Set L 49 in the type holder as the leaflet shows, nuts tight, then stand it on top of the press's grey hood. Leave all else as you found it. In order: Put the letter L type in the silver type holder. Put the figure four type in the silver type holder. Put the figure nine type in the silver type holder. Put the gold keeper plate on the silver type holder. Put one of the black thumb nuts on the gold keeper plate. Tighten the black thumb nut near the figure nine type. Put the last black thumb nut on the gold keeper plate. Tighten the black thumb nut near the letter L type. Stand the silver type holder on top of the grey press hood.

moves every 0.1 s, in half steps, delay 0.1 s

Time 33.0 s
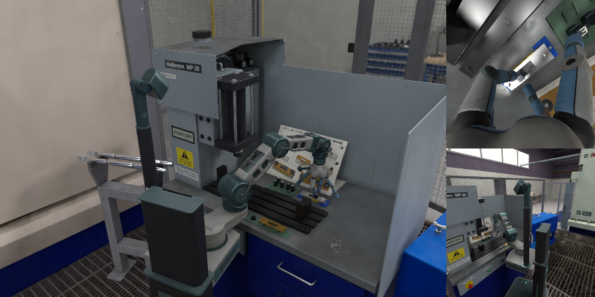C525 R608743645500600500555500584024t500478657i614500646m500522657r388500648e548663608

R462434544500408500500i506500495r491500493
R449450559500402500500i505500495r495500496
R442468566500402500500i504500496
R438480571499404501500
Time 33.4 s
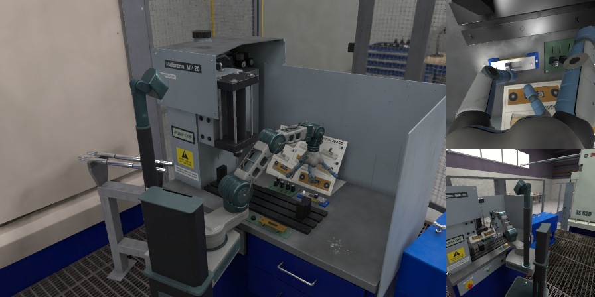C525 R599731655500600500489500599025t500478657i622500640m500522657r377500639e542659611

R437488572499404501500
R435496571501402501500
R435500571501402501500
R435506571500402500500
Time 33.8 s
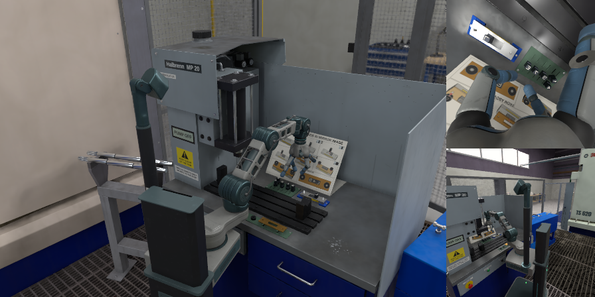C525 R586728670500600500425500567025t500478657i624500638m500522657r376500639e537660618

R437512572500402500500
R438520571501404501500
R443528565501406501500
R457538550503418500500
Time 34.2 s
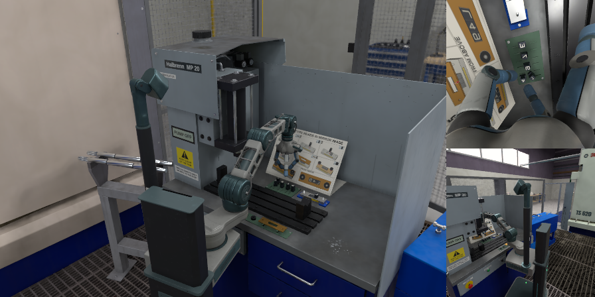C525 R572732686499600499400499500025t500478657i624500638m500522657r376500638e533666627

R469542534503434500500
R485540516500456500500
R496534504500476500500
R501522501
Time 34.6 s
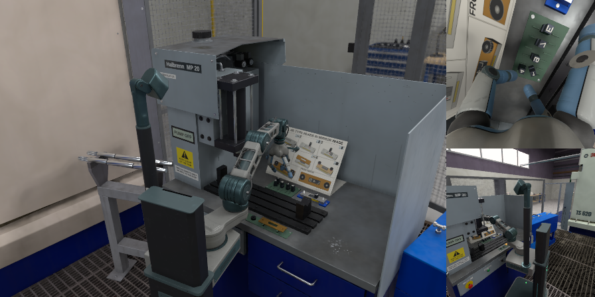C525 R566740692499600499410499457025t500478657i624500638m500522657r376500638e532670630

R501512499
hold
R499502501
hold
